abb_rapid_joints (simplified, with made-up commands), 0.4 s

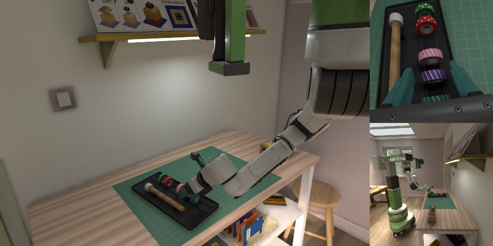R joints 36 63 -139 120 -10 -63 -87, 706 240 43, 59 39 -71, 56 -83 1, 62. Torso joints 492. Base. Camera -29 368 582, 93 -17 -33, -20 -98 -5
MoveAbsJ [36.0,63.5,-139.2,120.3,-10.3,-63.5,-86.7], v10, fine, tool0;
g_MoveTo 62.2;
Set_torso [491.8];
Set_base [0.0,0.0,0.0];

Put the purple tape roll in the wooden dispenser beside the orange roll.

MoveAbsJ [36.0,63.1,-139.5,119.4,-10.8,-62.9,-86.5], v20, fine, tool0;
g_MoveTo 40.2;
Set_base [0.1,-0.1,0.0];
